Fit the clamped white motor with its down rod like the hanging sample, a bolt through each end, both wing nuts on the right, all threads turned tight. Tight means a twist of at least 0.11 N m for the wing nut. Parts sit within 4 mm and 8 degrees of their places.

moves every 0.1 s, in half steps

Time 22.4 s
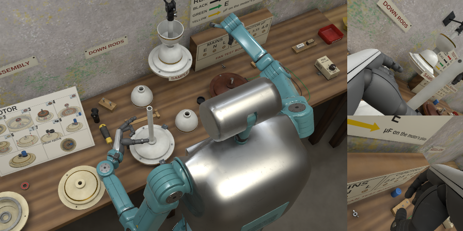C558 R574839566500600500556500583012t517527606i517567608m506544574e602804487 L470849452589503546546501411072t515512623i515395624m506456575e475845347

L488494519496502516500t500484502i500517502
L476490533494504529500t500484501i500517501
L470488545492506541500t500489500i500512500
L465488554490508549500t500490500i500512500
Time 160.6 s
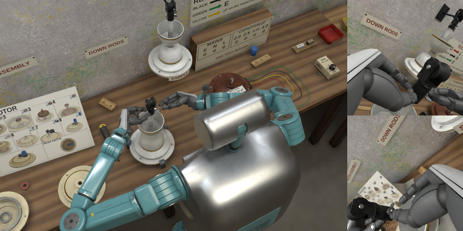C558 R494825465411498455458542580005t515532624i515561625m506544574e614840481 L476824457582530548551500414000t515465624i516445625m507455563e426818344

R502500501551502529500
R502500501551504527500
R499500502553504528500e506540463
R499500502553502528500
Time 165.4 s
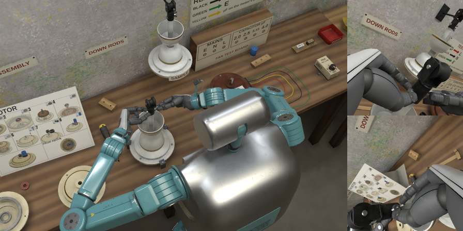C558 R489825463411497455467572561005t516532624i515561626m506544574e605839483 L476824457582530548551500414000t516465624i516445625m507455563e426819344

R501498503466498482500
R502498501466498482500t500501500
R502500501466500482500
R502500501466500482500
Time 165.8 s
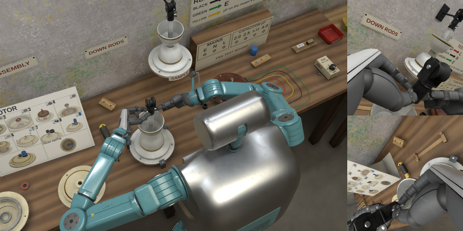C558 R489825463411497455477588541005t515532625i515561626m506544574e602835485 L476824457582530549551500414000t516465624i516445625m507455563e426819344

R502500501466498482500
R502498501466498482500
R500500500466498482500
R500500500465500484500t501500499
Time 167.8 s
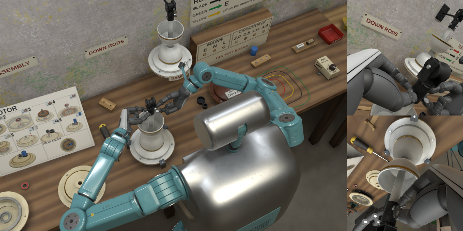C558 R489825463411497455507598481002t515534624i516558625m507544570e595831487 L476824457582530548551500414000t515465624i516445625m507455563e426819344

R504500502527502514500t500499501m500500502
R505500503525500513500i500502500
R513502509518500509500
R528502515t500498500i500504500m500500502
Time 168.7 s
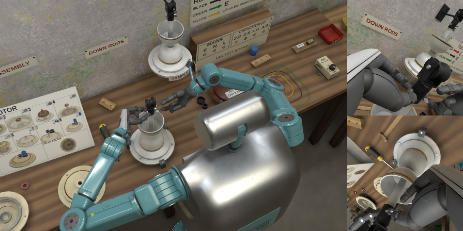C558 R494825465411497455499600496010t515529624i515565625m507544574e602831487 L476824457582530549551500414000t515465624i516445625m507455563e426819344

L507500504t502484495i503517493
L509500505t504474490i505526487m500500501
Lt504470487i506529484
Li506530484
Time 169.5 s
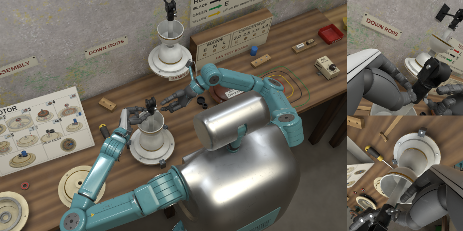C558 R494825465411497455498600497010t515529624i515565625m507544574e602831487 L477824457582531549551499414000t514464624i516445625m507455563e426819345

R500500500514500507500t500505499i500497500
R503500499516502508500t500503500i500499500
R501500498516502508500i500499500
R491500495t500504499i500496499m500500499
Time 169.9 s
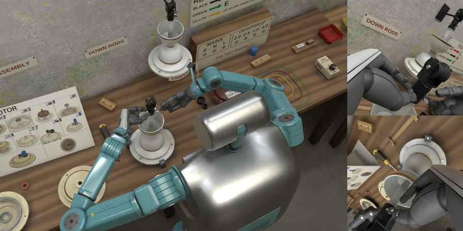C558 R493825464411497455493599508006t515532624i515562625m507544574e603832487 L477824457582531549551499414000t514464624i516445625m507455563e426819345

R483502493504500502500t500501500i500499500m499500500
R480500492t500504499i500497499m500500499e478494502
R480500490t500498501i500501501m500500501
R488498494
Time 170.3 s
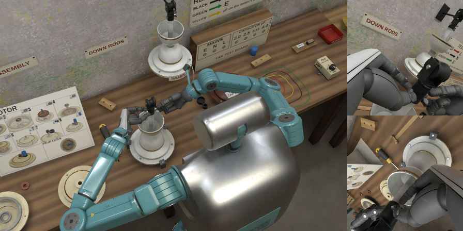C558 R489825462411497455493599509003t515534624i516561625m507544574e599831487 L477824457582531549551499414000t514464624i516445625m507455563e426819345

hold
Rt500499500
hold
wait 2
R504500502486500493500
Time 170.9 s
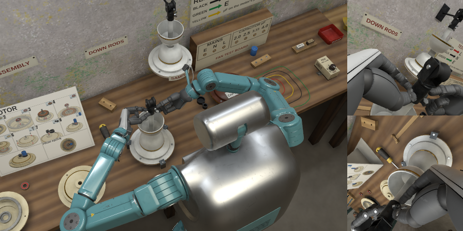C558 R488825462411497455493599508005t515533624i516562626m507544574e598831487 L477824457582531549551499414000t514464624i516445625m507455563e426819345

R504500502472500485500
R502500501465498484500
R502500501465498484500
R502500501466498482500
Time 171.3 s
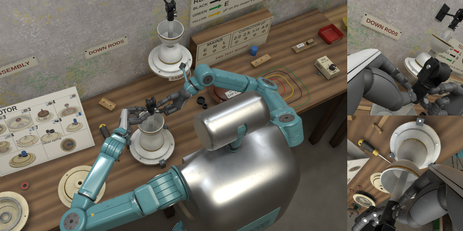C558 R489825462411497455505598483005t515532624i516562626m507544574e596831487 L477824457582531549551499414000t514464624i516445625m507455563e426819345

R501498503466500482500
R502498501465500484500
R504500502465498484500
R502500501466498482500e488496501
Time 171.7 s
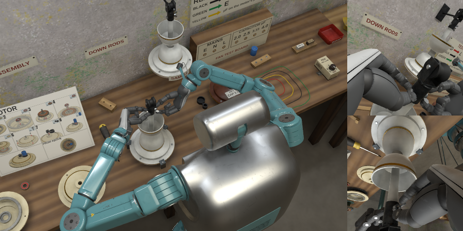C558 R489825462411497455517590460005t515532624i516562626m507544574e593831487 L477824457582531549551499414000t514464624i516445625m507455563e426819345

R502500501466498482500e498474512
R502500501466500482500e506462519
R503500504466500482500e505462516 Lt506471487
R503502504465498484500e501470512
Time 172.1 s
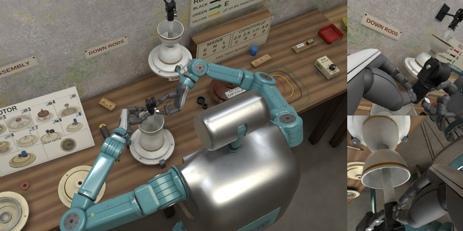C558 R489825462411498455528574439005t515532624i516562626m507544574e593825490 L477824457582531549551499414000t515464624i516445625m507455563e426819345

R503500504469498486500e497476510
R502500501480500490500
R502500501t502501500
hold
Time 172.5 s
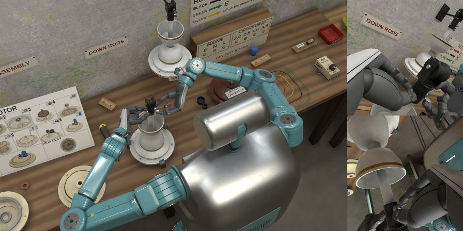C558 R488825462410498456532565431005t514532625i516562626m507544574e593822491 L477824457582531549551499414000t515464624i516445625m507455563e426819345

hold
R504500502511500506500
R504500502521500511500
R504502502527500514500
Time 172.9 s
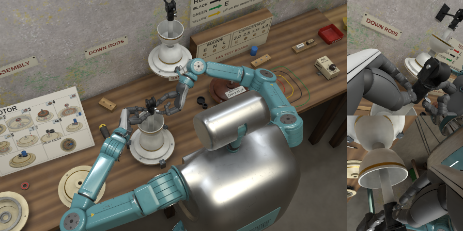C558 R489825462411497455529573438005t515532625i516562626m507544574e594821491 L477824457582531549551499414000t515464624i516445625m507455563e426819345

R503502504527502514500
R504500505525502513500
R511500506523500512500t501498499i500502499
R521502511514500507500t500496500i499504500
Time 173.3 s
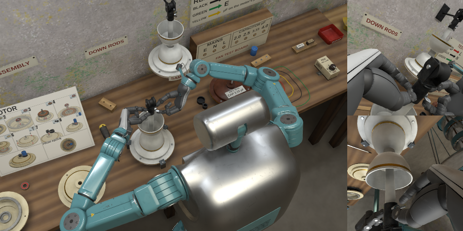C558 R490825463411497455522585452006t516532624i516562625m506544574e597820492 L477824457582531549551499414000t515464624i516445625m507455563e426819345

R532502517
R526500511
Rt499499500i500501500
hold
R501500503
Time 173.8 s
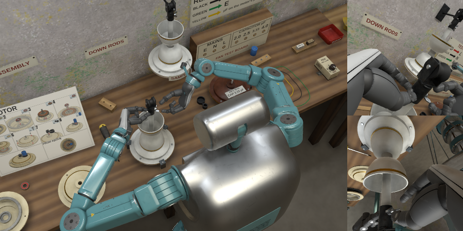C558 R494825464411497455521585452011t515529624i515565626m507544575e601820492 L477824457582531549551499414000t515464624i516445625m507455563e426819345

hold
hold
R502500501511500506500t500503500i500497500
R502500501521500511500t500503499i500496499m500500499
R504500502534502518500t501507498i501493498m500500497 Lt507471487
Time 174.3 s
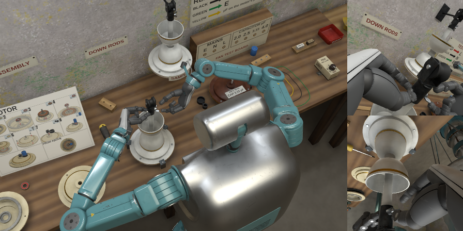C558 R493825465411497455518589459008t515530624i515563625m507544574e602820492 L477824457582531548551499414000t515464624i516445625m507455563e426819345

R504500502545502521500t500499500i500499500m499500500e522482505
R502500501551502524500t500502500i500498500m499500500
R502500501551504524500t500505499i501495499m500500497
R504502502550504526500
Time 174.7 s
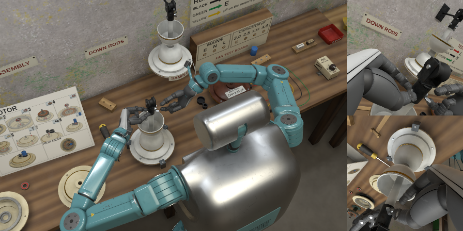C558 R493825465410498456502600492002t515534623i516559625m506544573e606817493 L477824457582531549551500414000t515464624i516445625m507455563e426819345

R504500502550502526500t500498501i500502501m500500502
R504500502551502524500t500499500i500501500m500500502
R502500501551504524500t500496502i499505502m500500502
R502500501550502526500i499503501m500500501e510532489
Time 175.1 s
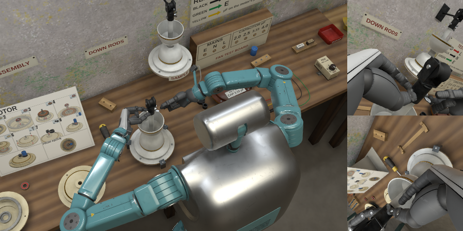C558 R494825465410498457484595528002t516534623i516559625m506544573e610818492 L477824457582531548551500414000t515464624i516445625m507455563e426819345

R502500501551502527500e507556479
R503500504552504525500t500499500e506570471
R503500504552504525500e505574464
R501500503551502524500e505574460
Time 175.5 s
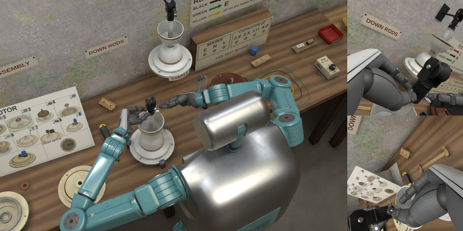C558 R494825465410498457469573561005t515532624i515561626m506544574e611831487 L477824457582531548551500414000t515464624i516445625m507455563e426819345

R501500503550502526500e506574454
R501500503550502526500e509566453
R504500502552502525500
R503500504552502525500
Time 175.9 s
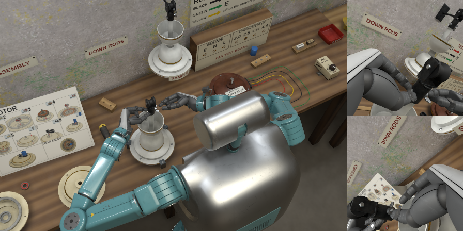C558 R493825465410498457460540582005t515532624i515561626m506544574e613843478 L477824457582531548551500414000t515464624i516445625m507455563e426819345

R501500503550502526500
R501498503550502526500
R502498501550502526500
R502500501550502526500
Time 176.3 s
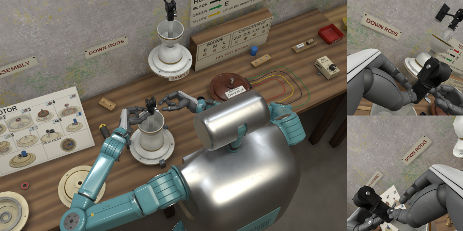C558 R493825465410497457457499590005t515532624i515561626m506544574e615851471 L477824457582531548551500414000t515464624i516445625m507455563e426819345

R502500501552502525500
R504500502552502525500
R504500502550502526500
R502500501550502526500
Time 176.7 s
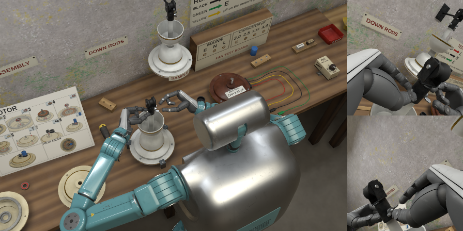C558 R494825465410497457462459583005t515532624i515561626m506544574e614859460 L477824457582531548551500414000t515464624i516445625m507455563e426819345

R502500501551502524500
R502500501551502524500e458534438
R502500501551502524500
R502500501551502524500
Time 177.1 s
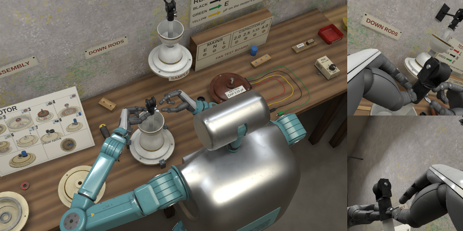C558 R493825465409498458473426561005t515532624i515561626m506544574e606866448 L477824457582531548551500414000t515464624i516445625m507455563e426819345

R502498501548500525500
R502498501539500520500
R502498501528500515500
R493498496516500508500
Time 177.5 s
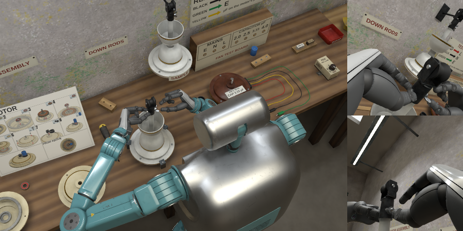C558 R493825465409497458486408537005t515532624i515561626m506544574e599867444 L477824457582531548551500414000t515464624i516445625m507455563e426819345

R484498492
R479500489
R480500490
R488500494
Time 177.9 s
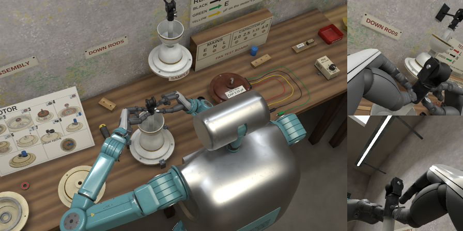C558 R489825463410497457487407535005t515532624i515561626m506544574e595867444 L477824457582531548551500414000t515464624i516445625m507455563e426819345

Lt508471486i506529484
hold
R504498502
hold
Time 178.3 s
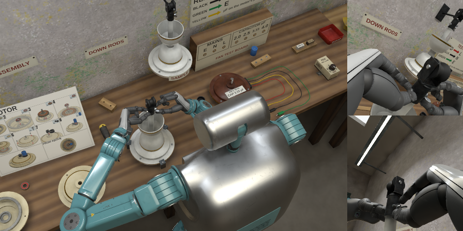C558 R488825463410497457487407535005t515532624i515561626m506544574e594867444 L477824457582531549551500414000t515464624i516445625m507455563e426819345

R504500502493500496500
R501500503479500489500e514504494
R502500501469498486500
R502502501465498484500
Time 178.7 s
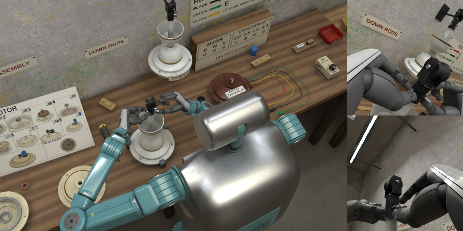C558 R488825463410497457481413546005t515532624i515561626m506544574e596868444 L477824457582531549551500414000t515464624i516445625m507455563e426819345

R504502502465500484500
R504500502465500484500
R502500501465498484500
R502500501465498484500
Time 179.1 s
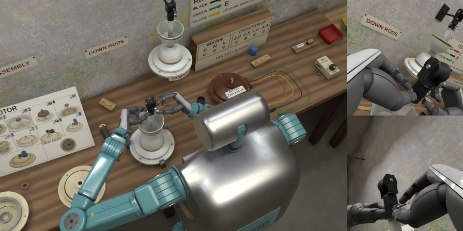C558 R488825463410497457471431566005t515532624i515561626m506544574e603866448 L477824457582531549551500414000t515464624i516445625m507455563e426819345

R502500501465500484500
R504500502466500482500
R504500502466498482500
R503500504465498484500
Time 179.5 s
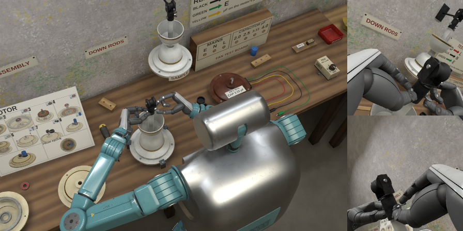C558 R488825463410497457463453580006t515532624i515562626m506544574e609861458 L477824457582531549551500414000t516464624i516445625m507455563e426819345

R501500503465500484500t500501500
R502500501465500484500e506468544
R502500501465498484500i500499499
R504500502465498484500
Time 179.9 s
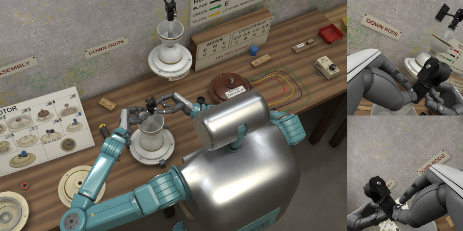C558 R488825463410497457459479589006t514532625i515562626m506544574e610855467 L477824457582531549551500414000t516464624i516444625m507455563e426819345

R504500502466498482500t501501500
R502500501466500482500
R502500501466500482500
R502500501465498484500
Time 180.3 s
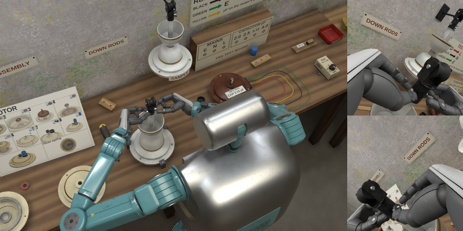C558 R488825463409497458458507590005t515532625i516561625m506544574e609850473 L477824457582531549551500414000t516464624i516444625m507455563e426819345

R504500502465498484500
R502500501465498484500t501502499i499500500e492476525
R502500501465498484500i499500501 Lt506472487
R504500502466500482500
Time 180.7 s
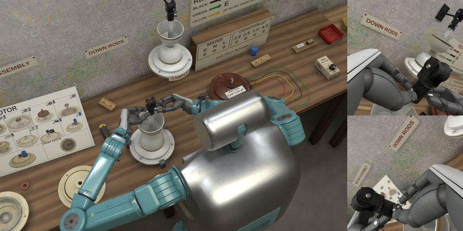C558 R488825462410497457459535584005t515533624i515561625m506544574e607846477 L477824457582531549551500414000t516464624i516445625m507455563e426819345

R504500502466500482500t501501500
R502500501465498484500
R501500503465498484500e486492506
R502500501465498484500
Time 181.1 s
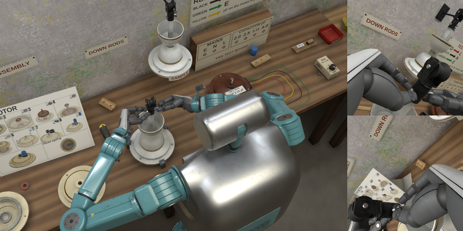C558 R489825463410497457464559572005t515532624i515561626m506544574e605843480 L477824457582531549551500414000t516464624i516444625m507455563e426819345

R502500501465498484500i500500499
R502498501466500482500
R502498501466500482500
R502500501465498484500
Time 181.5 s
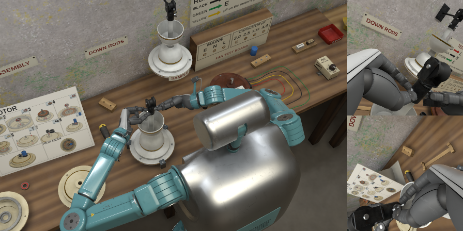C558 R489825462409497458472579555005t515533624i515561625m506544574e601840481 L477824457582531548551500414000t516464624i516444625m507455563e426819345

R502500501465498484500t502500500
R504500502467498485500
R504500502465500484500
R501498503465500484500
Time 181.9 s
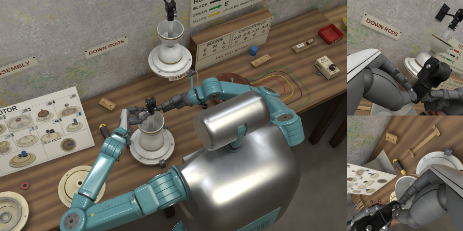C558 R489825462410497457481593533005t515532624i515561625m506544574e599839483 L477824457582531549551500414000t516464624i516444625m507455563e426819345

R501500503466498482500
R502500501466498482500t501500500
R502500501465498484500
R502500501465500484500
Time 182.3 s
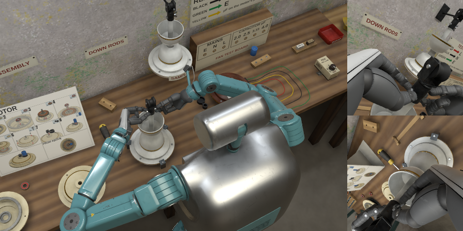C558 R489825462410497457493599508005t515532624i515561625m506544574e596837483 L477824457582531549551500414000t516464624i516444625m507455563e426819345

R503500504465500484500
R501500503465498484500
R502500501472498488500t501501500
hold
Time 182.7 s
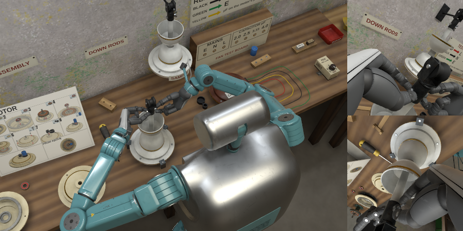C558 R489825462410497457504599485006t515532624i515561625m506544574e593837483 L477824457582531549551500414000t516464624i516444625m507455563e426819345

Ri499499500 Lt505472487i506530483
Ri499499501
Ri500499501
R503500504502500501500
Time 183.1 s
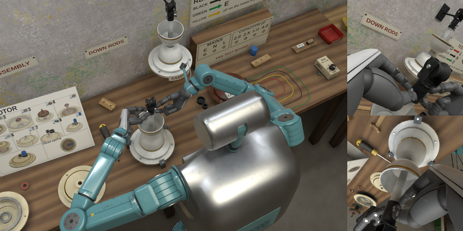C558 R489825462410497457504599484005t515532624i515561626m506544574e593837483 L477824457582531548551499414000t516464624i516444625m507455563e426819345

R503500504511500506500
R502500501520502508500
R502500501526502511500i500500499
R503500504527500514500
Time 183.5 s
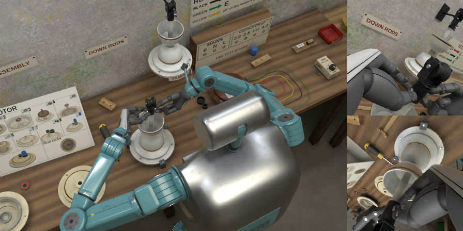C558 R489825462410498457499600496005t515532624i515561626m506544574e594837484 L477824457582531548551499414000t516464624i516444625m507455563e426819345

R506500505527500514500
R511502506523500512500t501499500i500503500
R522502509514502507500t500496500i499505500
R531502514
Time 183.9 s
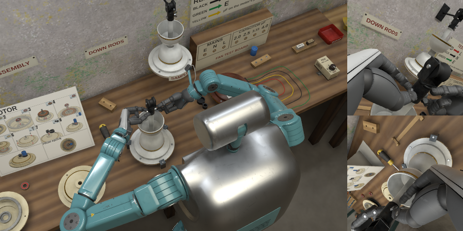C558 R491825463410497457491599512007t516531624i515563625m506544574e599838483 L477824457582531548551499414000t516464624i516444625m507455563e426819345

R525500513500500500500t499497500
Ri500501500
hold
hold
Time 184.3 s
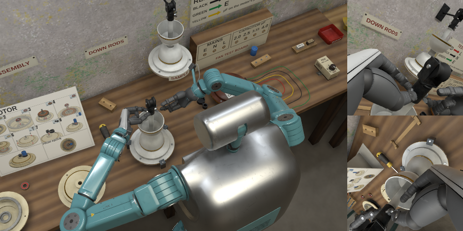C558 R494825465410497457491599512011t515529624i515565625m506544574e602838483 L477824457582531548551499414000t516464624i516444625m507455563e426819345

L502500501500500500500
hold
hold
hold
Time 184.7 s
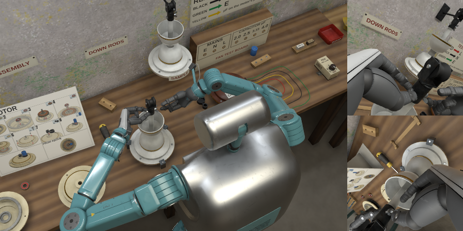C558 R494825465410497457491599512011t515529624i515565625m506544574e602838483 L476824457582531548551499414000t516464624i517445625m507455563e426818344

L500500500
hold
hold
hold
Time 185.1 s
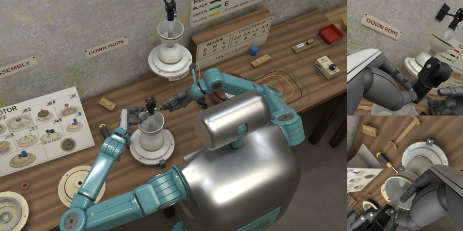C558 R494825465410497457491599512011t515529624i515565625m506544574e602838483 L476824457582531548551499414000t516464624i517445625m507455563e426818344

hold
Lt502485495i503517493
Lt499500500i500501500
Lt500501500i499499500
